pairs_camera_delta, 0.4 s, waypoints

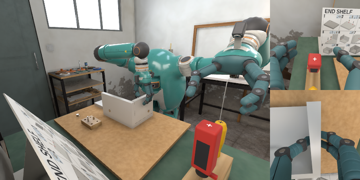R 39 52 685, 5 96 29, 75 15 -64, 12, tips 0 -15 145, 12 14 146, -12 14 146. L 155 12 272, -61 68 -40, -69 -21 69, 80, tips 0 49 146, 12 -48 147, -12 -48 147. Base. Camera 391, -3 -95 -32

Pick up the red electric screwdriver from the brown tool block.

R: position x=+0 y=+0 z=+0 rotation rx=+0.0 ry=-0.1 rz=+0.0 grip=-11 thumb thumb_x=+0 thumb_y=+29 thumb_z=-16 index index_x=+0 index_y=-22 index_z=-11 middle middle_x=+0 middle_y=-22 middle_z=-11 | L: position x=+1 y=+42 z=+14 rotation rx=+0.0 ry=+0.1 rz=+0.0 grip=+1 thumb thumb_x=+0 thumb_y=+1 thumb_z=+0 index index_x=+0 index_y=+0 index_z=-1 middle middle_x=+0 middle_y=-1 middle_z=-1
